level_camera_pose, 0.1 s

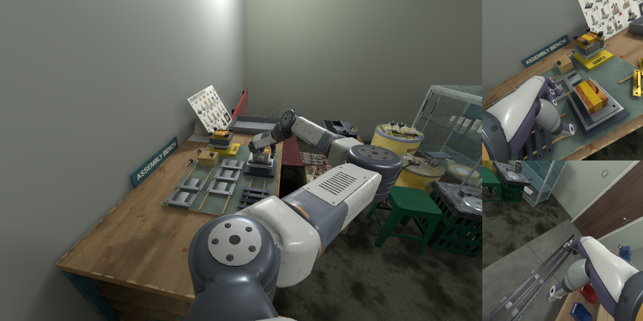R 570 282 -19, 0 100 0, 99 0 12, 96, tips 15 -12 123, 21 106 124, 4 106 125, -13 107 122, -28 104 102. L 88 424 745, 2 97 26, 96 6 -29, 45, tips 15 -2 124, 16 -81 115, 6 -43 74, -10 -40 67, -21 -39 60. Base. Head 83 31. Camera 557, 0 52 85, 100 0 0
R643571245500600500599500512096t500500500i500500500m500500500r500500500l500500500 L522606436502597526596506471045t500500500i500500500m500500500r500500500l500500500 B500500500 E500500

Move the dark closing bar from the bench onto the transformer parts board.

L521610424502597523595506468030t500488486i501510493l500500501
